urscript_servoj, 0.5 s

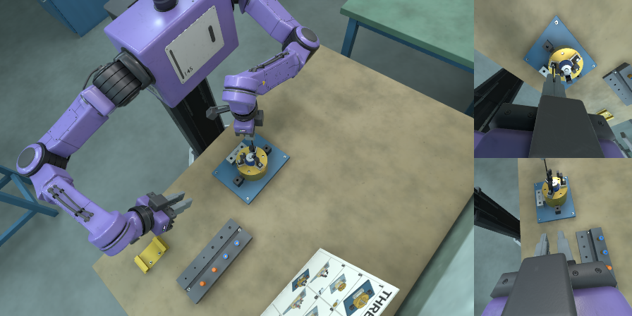R joints 136 104 49 111 -19 -107 -43, 383 -354 192, 0 71 -71, 100 0 0, 20. L joints 67 0 115 98 -45 -156 -174, 388 -82 171, 1 0 -100, 53 -85 0, 3. Torso joints 789. Base. Camera 715 -342 898, -38 22 -90, 74 66 -15
servoj([2.3760, 1.8100, 0.8615, 1.9389, -0.3400, -1.8623, -0.7538]) # right
rq_move(200) # right
servoj([1.1681, 0.0072, 2.0118, 1.7028, -0.7881, -2.7300, -3.0348]) # left
rq_move(246) # left
set_torso([0.789])
set_base([0.000, 0.000, 0.0000])

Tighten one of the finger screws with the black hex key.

servoj([2.3763, 1.8089, 0.8615, 1.9384, -0.3394, -1.8620, -0.7534]) # right
servoj([1.3075, 0.0497, 1.9183, 1.6907, -0.8255, -2.4941, -2.4239]) # left
rq_move(254) # left
set_base([0.000, 0.000, -0.0001])
